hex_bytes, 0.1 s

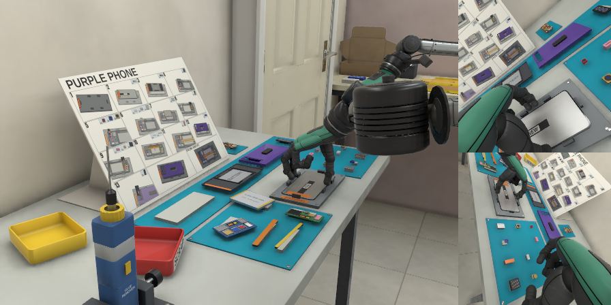R 388 312 1234, 0 100 0, -96 0 -29, 24, tips 16 20 106, 16 74 108, 6 43 74, -10 40 66, -22 39 59. L 188 386 995, 1 100 2, 88 0 -48, 67, tips 15 -6 124, 23 -87 126, 6 -88 125, -10 -40 66, -22 -39 59. Base. Camera 1263, 0 31 95, 100 -1 0

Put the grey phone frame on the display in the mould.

800800800800800800BF68008008008008008008008008008008008008008008008078007BD8008008004E1800800800800800800800800800800800800800800800800800800
